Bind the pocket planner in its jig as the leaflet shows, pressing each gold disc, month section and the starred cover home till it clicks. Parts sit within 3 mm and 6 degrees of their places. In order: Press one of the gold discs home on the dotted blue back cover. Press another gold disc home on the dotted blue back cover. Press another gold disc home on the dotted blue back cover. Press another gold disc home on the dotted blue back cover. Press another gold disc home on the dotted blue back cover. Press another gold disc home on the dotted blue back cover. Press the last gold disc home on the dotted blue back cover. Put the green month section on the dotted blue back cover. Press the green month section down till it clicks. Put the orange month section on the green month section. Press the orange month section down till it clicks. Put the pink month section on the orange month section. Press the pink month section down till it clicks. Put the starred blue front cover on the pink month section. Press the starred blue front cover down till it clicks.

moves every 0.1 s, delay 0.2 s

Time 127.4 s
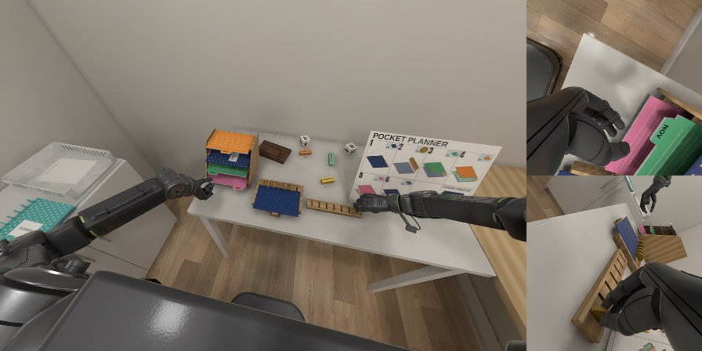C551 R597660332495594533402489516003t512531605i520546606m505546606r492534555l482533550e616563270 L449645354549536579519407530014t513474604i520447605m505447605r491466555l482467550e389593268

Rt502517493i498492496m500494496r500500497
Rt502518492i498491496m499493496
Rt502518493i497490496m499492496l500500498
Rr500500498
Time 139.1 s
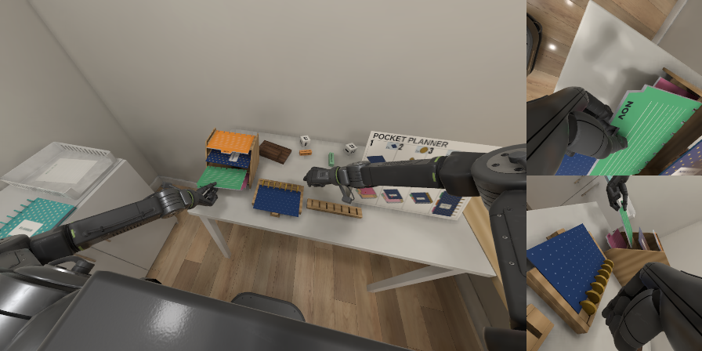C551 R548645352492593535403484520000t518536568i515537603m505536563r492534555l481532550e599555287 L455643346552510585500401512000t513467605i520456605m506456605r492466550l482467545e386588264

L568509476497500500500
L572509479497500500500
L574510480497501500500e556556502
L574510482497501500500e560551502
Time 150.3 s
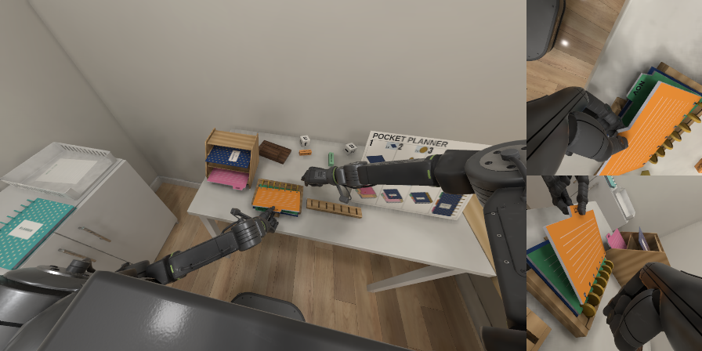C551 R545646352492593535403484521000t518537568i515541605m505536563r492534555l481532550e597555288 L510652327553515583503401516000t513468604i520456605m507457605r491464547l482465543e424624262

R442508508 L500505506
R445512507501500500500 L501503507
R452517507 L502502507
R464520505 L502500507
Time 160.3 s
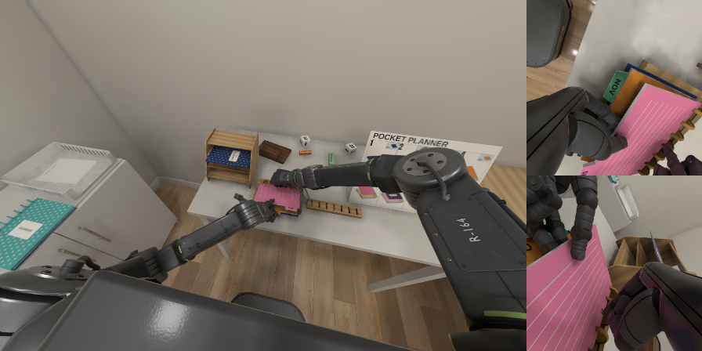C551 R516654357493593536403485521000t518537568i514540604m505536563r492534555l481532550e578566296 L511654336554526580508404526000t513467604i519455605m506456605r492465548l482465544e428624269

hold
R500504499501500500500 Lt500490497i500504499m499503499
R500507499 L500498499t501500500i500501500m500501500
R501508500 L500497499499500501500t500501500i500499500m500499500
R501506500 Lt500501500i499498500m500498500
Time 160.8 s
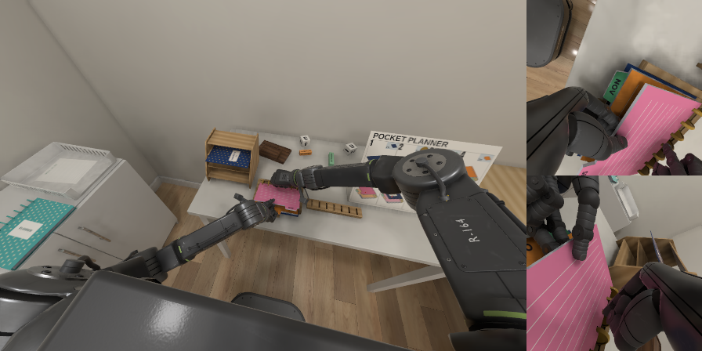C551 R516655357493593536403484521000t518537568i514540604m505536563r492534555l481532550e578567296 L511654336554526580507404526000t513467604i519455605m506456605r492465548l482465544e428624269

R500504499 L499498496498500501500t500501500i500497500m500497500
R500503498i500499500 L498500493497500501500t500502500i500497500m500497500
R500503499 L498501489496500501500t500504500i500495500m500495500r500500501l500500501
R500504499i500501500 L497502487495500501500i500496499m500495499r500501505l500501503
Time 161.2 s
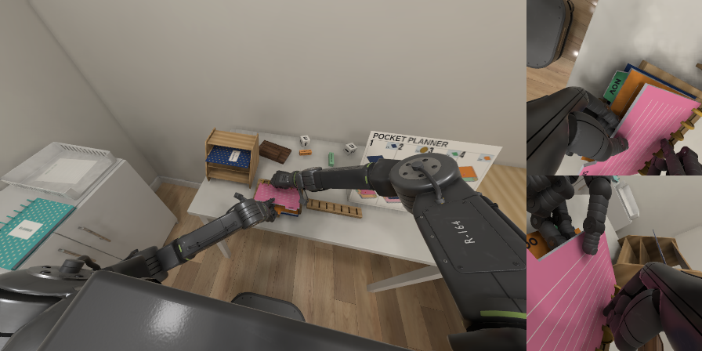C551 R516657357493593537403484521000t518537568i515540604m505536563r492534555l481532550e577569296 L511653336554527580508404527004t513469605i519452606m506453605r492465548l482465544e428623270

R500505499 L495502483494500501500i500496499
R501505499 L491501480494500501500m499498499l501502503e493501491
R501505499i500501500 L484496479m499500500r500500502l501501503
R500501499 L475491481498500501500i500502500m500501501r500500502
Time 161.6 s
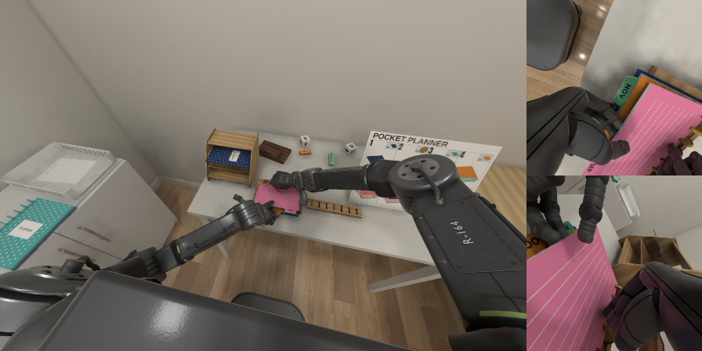C551 R516658357493593537403484521000t518537567i515539604m505536563r492534555l481532550e577570296 L510654333554532578509406532014t513473605i520446605m506447605r492466551l482466546e427623269

R500492499 L464485494500500502500
R502482499 L454482510501500503500i500502500r500500502l500500501e457473511
R513473498i500501500 L448479523502500503500m500501500l500500501e453466518
R527469494i499502501 L445478529502500503500i500501500l500500501e454462517
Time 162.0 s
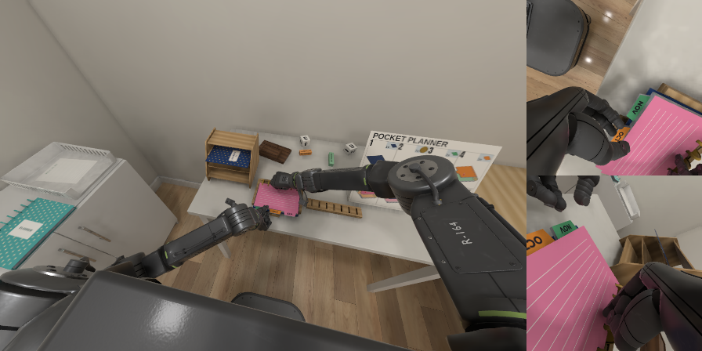C551 R516658357493593537403484521000t518537567i515538604m505536563r492534555l481532550e577570296 L503652327553535577510407535014t513473605i520446605m505447605r492466554l483467549e420622266

R544474491499499500500 L444477530502499503500
R557480489i500501501 L444477530502499504500
R563486488i500501500 L445477532502499504500
R562490488498500501500i500501500 L446478534502500504500
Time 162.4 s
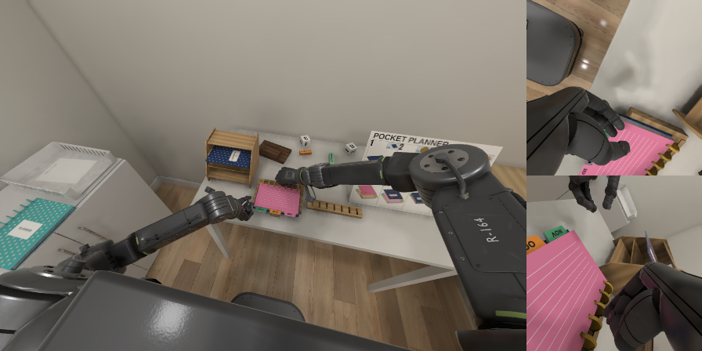C551 R523650356493593537403485521000t518537567i515539604m505536563r492534555l481532550e584562294 L486646335552536578513407534013t513473605i520448605m505448605r492466555l482467550e406611270

R552492490 L448481539502500503500
R540494491 L452483543502500503500e484474509
R525496494 L460489548
L468493550502499502500
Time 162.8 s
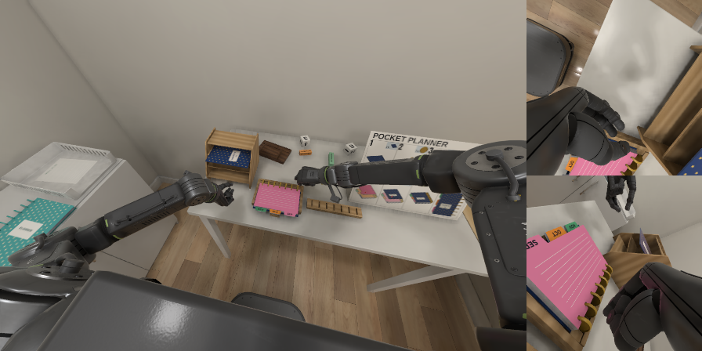C551 R540646353492593536403484520000t518537567i515540604m505536563r492534555l481532550e595556289 L470640344550536578517407532013t513473605i520448605m505448605r492466555l482467550e395598273

L479498544
L488500535
L495501521
hold
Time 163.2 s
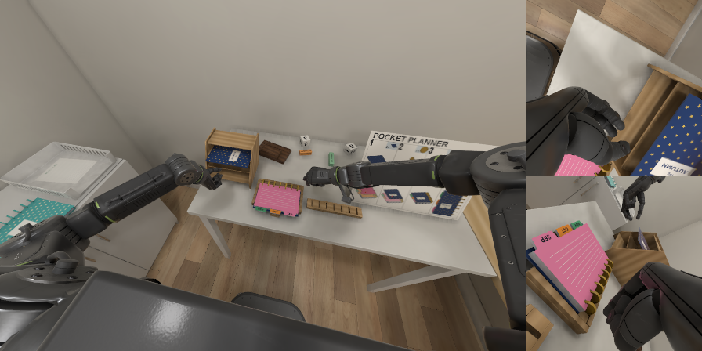C551 R548645352492593535403484521000t518537567i515540604m505536563r492534555l481532550e598555287 L457636361549536579519407531013t513473605i520448605m505448605r492466555l482467550e394594277

L500500502500500500500
hold
hold
hold
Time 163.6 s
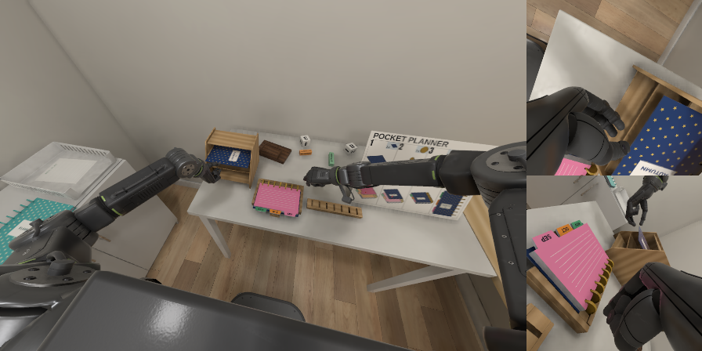C551 R548645352492593535403484521000t518537567i515540604m505536563r492534555l481532550e598555287 L456637367549536579519407530013t513473605i520448605m505448605r492466555l482467550e396595279

L504500505t500501500
L506501510
L509501515
L508501516
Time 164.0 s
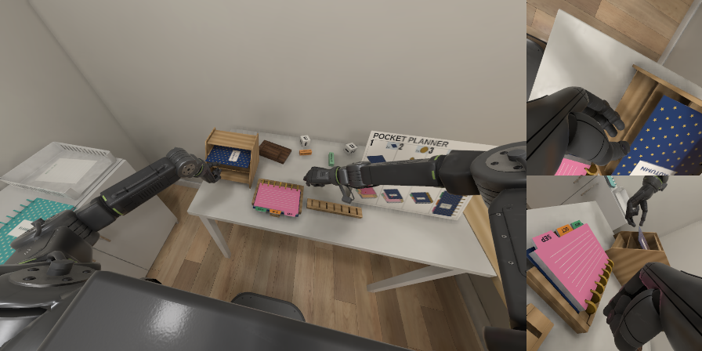C551 R548645352492593535403484521000t518537567i515540604m505536563r492534555l481532550e598555287 L456637367549536579519407531013t513473605i520448605m505448605r492466555l482467550e396595280

L509500515
L507500513
L506499509
hold
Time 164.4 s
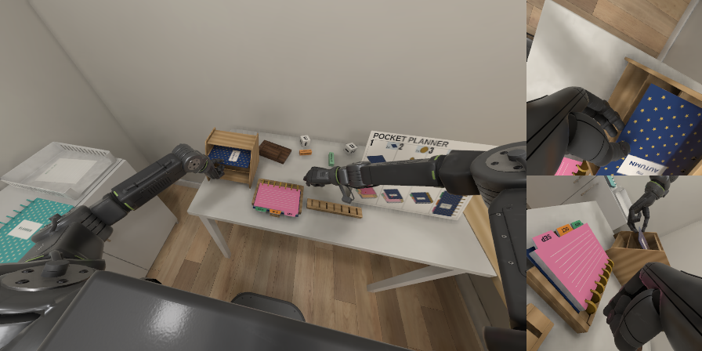C551 R548645352492593535403484521000t518537567i515540604m505536563r492534555l481532550e598555287 L459638373549536579519407531014t513474605i520448605m505448605r492466555l482467550e401597283

hold
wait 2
L499499499t500495500i500504500m500505500
hold
Lt500495500i500504500m500506500
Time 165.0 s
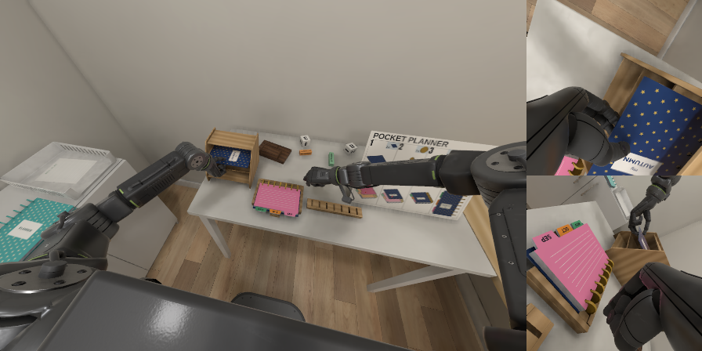C551 R548645352492593535403484521000t518537567i515540604m505536563r492534555l481532550e598555287 L460638375549536579519407531014t513474605i520448605m505448605r492466555l482467550e403598285

Lt500495500i500505500m500506500
Lt500495500m500506500
Lt500495500i500505500
Lt500497499i500501500m500503499
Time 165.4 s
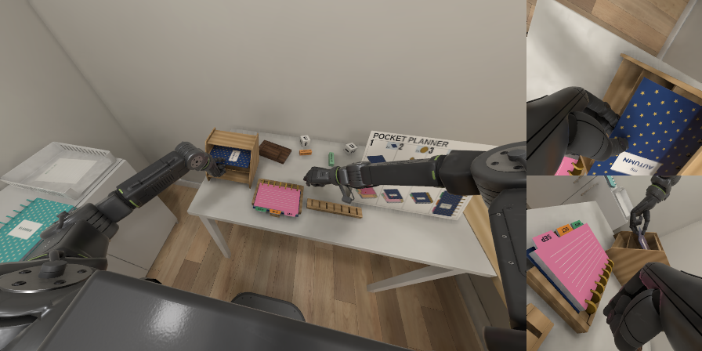C551 R548645352492593535403484521000t518537567i515540604m505536563r492534555l481532550e598555287 L459638375549536579519407531003t513469605i520452605m506454606r492466555l482467550e403598285

L500498498501500499500t501491497i499503499m499505497r500500499l500500499e498497501
L499496493504500496500t501486494i499505497m499507495r500500497l500500498e490492495
L497493486508499492500t502484493i499506497m499508495e480487487
L494491472511499489500t501484494i499507497m499509495l501500498
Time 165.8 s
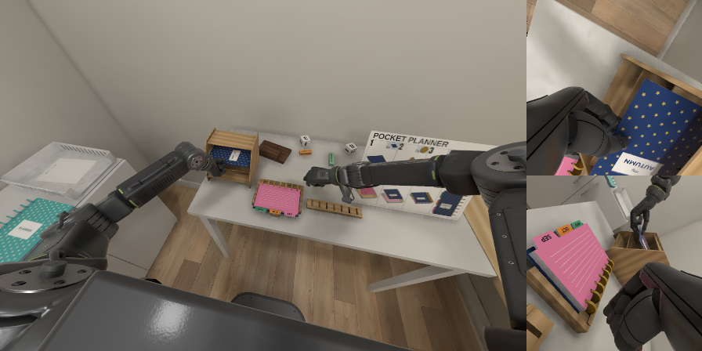C551 R548645352492593535403484521000t518537567i515540604m505536563r492534555l481532550e598555287 L459638375549536579519407531000t513468605i520455606m506456607r492466555l482467550e402598285

L491490459513499487500r500500498l501499498
L489489447513499487500r500500498
L490489439511500489500r500500498l500500498
L497491435508501492500
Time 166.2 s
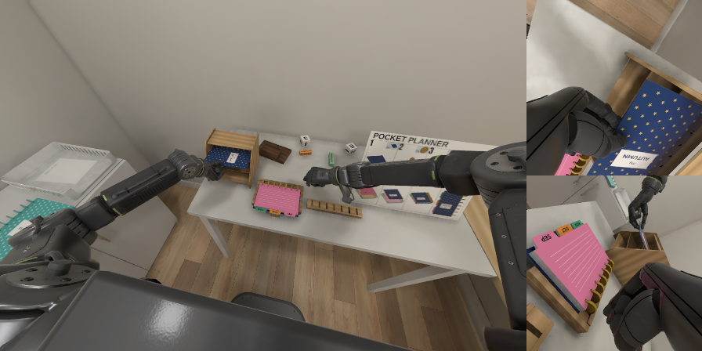C551 R548645351492593535403484521000t518537567i515540604m505536563r492534555l481532550e598555287 L458636370551525583511403523000t513466604i520456605m506456606r492466553l482467547e394593278

L507495436r500500498l500500498
L526503446501501498500e498511475
L543510459e516538484
L555516469498500500500t502484493m499508496r500499498l500499499e531558490
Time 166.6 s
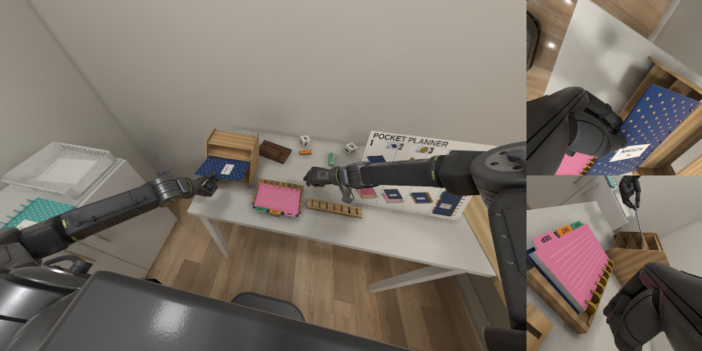C551 R548645352492593535403484521000t518537567i515540604m505536563r492534555l481532550e598555287 L456632349552509585500401511000t513466605i520456605m505457605r492466550l482467545e384585265

L560518474
L562519476497500501500
L563519477497500501500
L563519477e554550498
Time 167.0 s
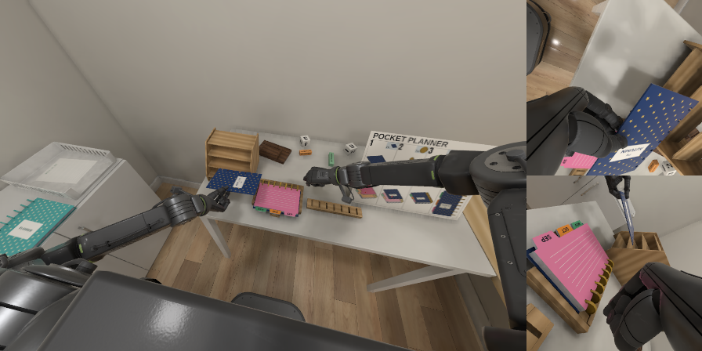C551 R548645352492593535403484521000t518537567i515540604m505536563r492534555l481532550e598555287 L470637338552510585499401513000t513466605i520456605m505457605r492465548l482466544e390599260

L563519479497501500500r499499499l500499499e556545497
L561518483
L557517488498501500500
L548515493
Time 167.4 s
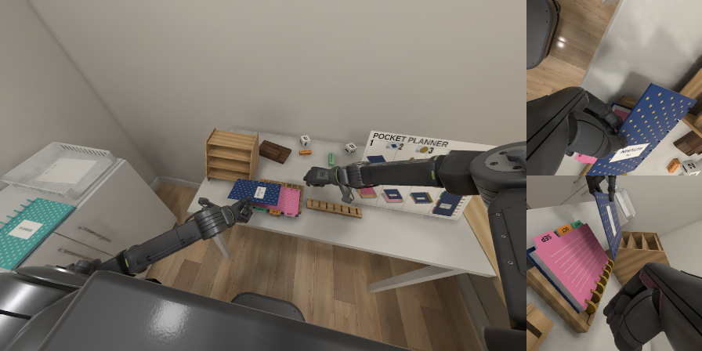C551 R548645352492593535403484521000t518537567i515540604m505536563r492534555l481532550e598555287 L488642332552513584500401515000t513466605i520456605m505457605r492465548l482466543e406615259

L537511497
L522507498
L511503499
hold
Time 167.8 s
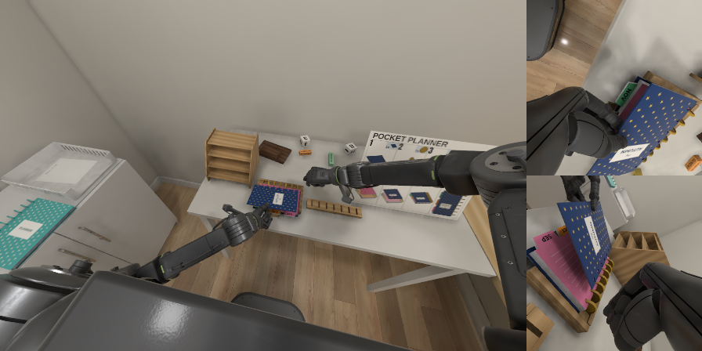C551 R548645352492593535403484521000t518537567i515540604m505536563r492534555l481532550e598555287 L506649329553515584500401517000t513466605i520456605m505457605r491464547l482465543e421624260

hold
hold
R492500501 L499505503500500503500
R482501502 L500509507499500506500
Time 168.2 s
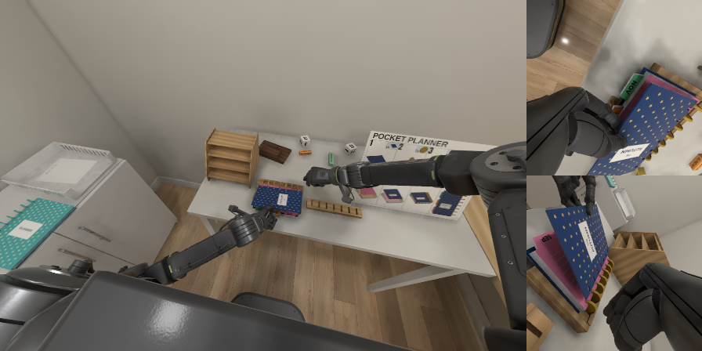C551 R548645352492593535403484521000t518537567i515540604m505536563r492534555l481532550e598555287 L509649329553515584500401517000t513466605i520456605m505457605r491464547l482465543e424625260

R467502505501500500500 L500510509499500506500
R455503506 L501507509
R446504508 L500504508500500502500i498506498m500507497r500499500
R442505508501500499500 L501501508
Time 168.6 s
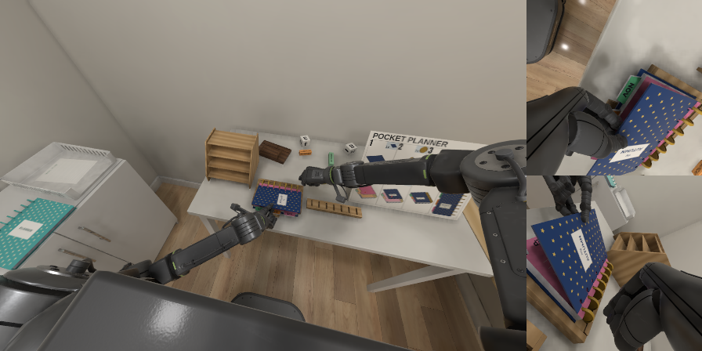C551 R542646353492593535403484521000t518537567i515540604m505536563r492534555l481532550e596556289 L509652331552518584505402518000t513466605i520456605m505457605r491464547l482465543e425625262

R444510507 L501500507
R451515506501500500500 L502500507
R464518504
R476518503
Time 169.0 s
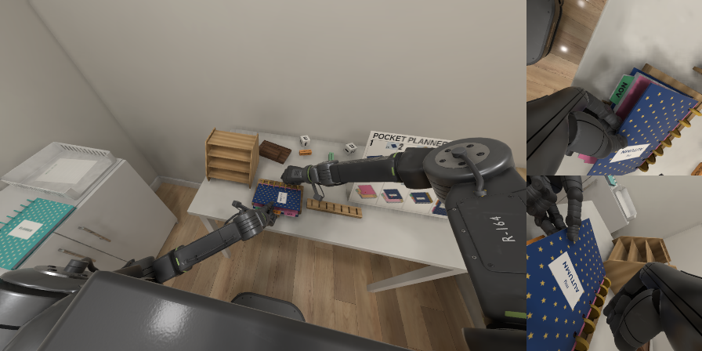C551 R525648356493593536403485521000t518537567i515540604m505536563r492534555l481532550e586559294 L510653333552519584506402518000t513466605i520456605m506457606r491464547l482465543e427625264

R487513501501500500500
hold
R498502499
hold
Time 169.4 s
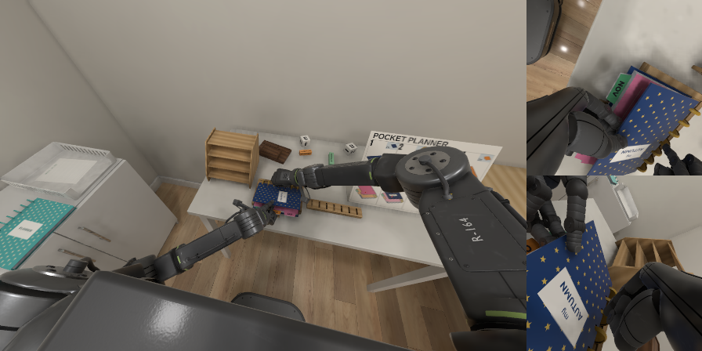C551 R516654357493593536403484520000t518537567i515540604m505536563r492534555l481532550e578565296 L510653334552519584506402518000t513466605i520456605m506457606r491464547l482465543e427625265

hold
hold
R501504499 L500498499t500491497i499503498m499503498
R501508499 Lt501500500i500501500m500501500
R500509499 L500497499499500500500t500501500i500499500m500499500
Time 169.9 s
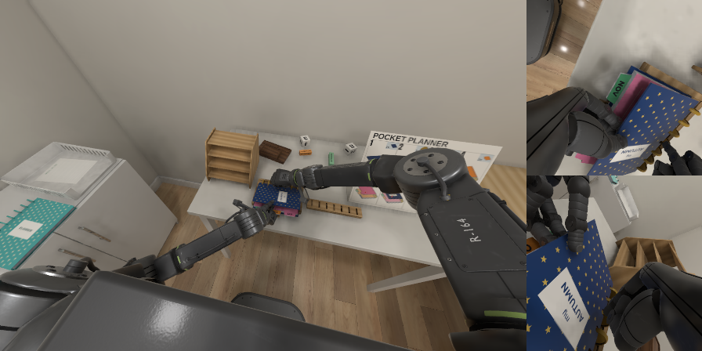C551 R516654357493593536403484520000t518537567i515540604m505536563r492534555l481532550e578566296 L510653334552519584506402518000t513466605i520456605m506457606r491464547l482465543e427625265

R500506500 L500497499498500501500t500501500i500498500m500498500
R500503500 L499498496t500501500i500497500m500497500
R500503499i499503501 L499500493497500501500t500502500i500497500m500497500e501501497
L498502489496500501500t500505500i500493500m500492499r500502502l500501503
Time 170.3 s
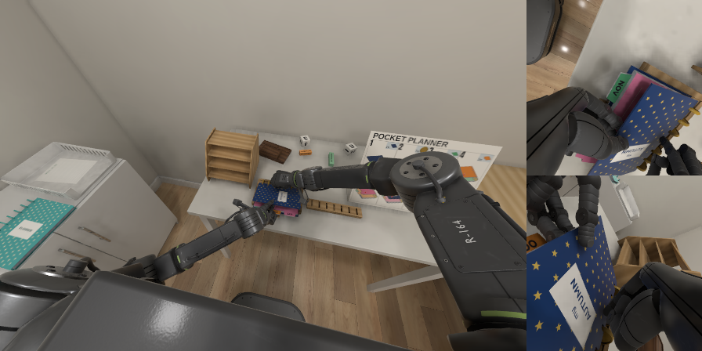C551 R516656357493593536403484520000t518537567i515540604m505536563r492534555l481532550e577569296 L510653334552519583507402519001t513469605i520455605m506456606r491464547l482465543e427625265

R500504499 L497502487495500501500i500493500m500492499r500502503
R500505499 L495502483494500501500i500494500m499493499r500502506l501502505
R500506499 L492501480494500501500l500500503
L487497478m500501500
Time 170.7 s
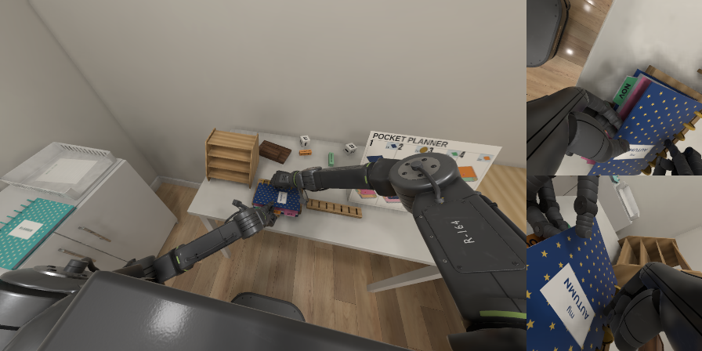C551 R516657357493593537403484520000t518537567i514540604m505536563r492534555l481532550e577569296 L510653333551523583507403522010t513471605i520449605m506449606r491465548l482465544e427625265

R500502499 L482492479496500501500i499502499m500503500r500500502l500500501
R500493499i500502501 L477487481494500501500t499500500i500503500r500500502l500500501
R502483499 L475483485491500502500i500503500
R513474497i500498499 L477482489490500502500l500500501
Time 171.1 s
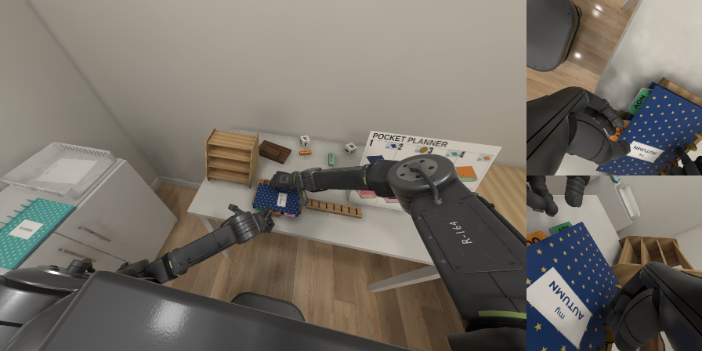C551 R516658358492593537403484520000t518537567i514541604m505536563r492534555l481532550e576570296 L506653326551528581509404528015t513473605i520445605m505446605r491466553l482466548e423624262

R528471494i500497499 L481483492490500502500r500500501e482486516
R546475491 L488488494493500502500e487489516
R558482489499500501500
R562487488
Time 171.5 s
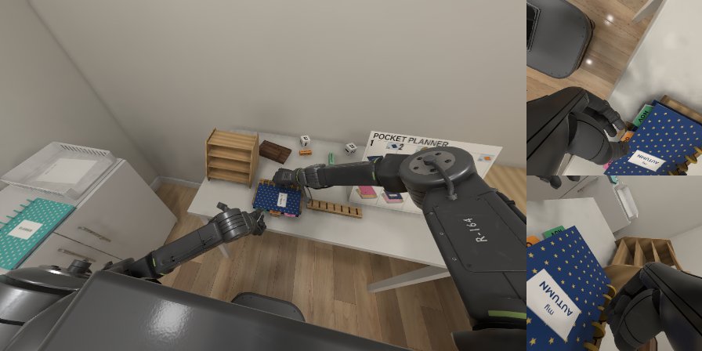C551 R520652357493593537403485520000t518537567i514540604m505536563r492534555l481532550e581564295 L499648321551537578510408537013t512473605i520448605m505448605r492466555l482466549e417621263

R561490488
R551492490
R539494492499500500500
R524496495
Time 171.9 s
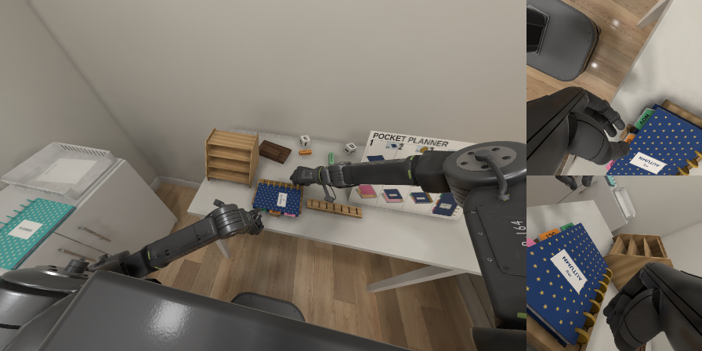C551 R535647354492593536403484521000t518537567i514540605m505536563r492534555l481532550e593558290 L497646321550540577511409540013t512474605i520448605m505448605r492466555l482466549e414619266

hold
hold
hold
hold
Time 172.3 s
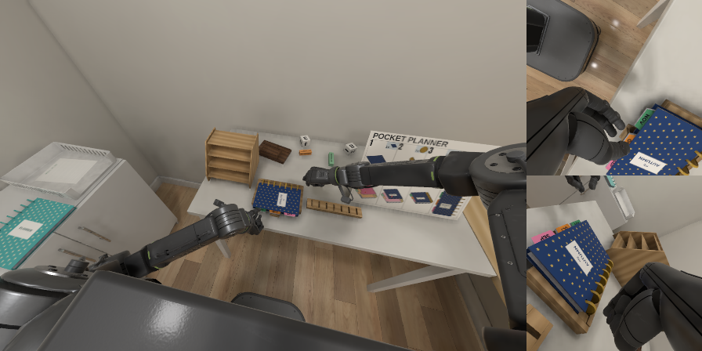C551 R548645352492593536404484521000t518537567i514540605m505536563r492534555l481532550e598555287 L497646321550540577511409540013t512474605i520448605m505448605r492466555l482466549e414619266

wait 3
R499499499
hold
hold
R502494494 L492500502499500501500t500505499i500495500m500495500e492492508
R505488489 L484500504498501503500t500511499i500489500m500489500e484484515
R509480482 L473499508497501505500t500513500i500487500m500487500e474472524
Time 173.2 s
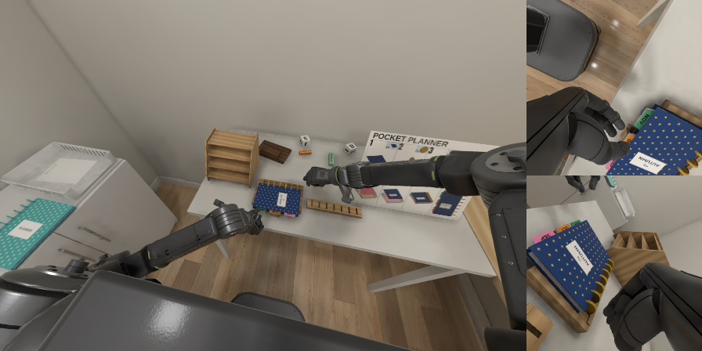C551 R548645352492593535404484521000t518537567i514540605m505536563r492534555l481532550e598555287 L497646321550540577511409540013t512474605i520448605m505448605r492466555l482466549e414619266

R511474477 L465499510496502507500i500491500m500491500e468463528
R513469473 L459499512496502509500e466457528
R514467472499499500500 L456500513495502510500e467455525
R514467472 L456499513495501509500e472459518
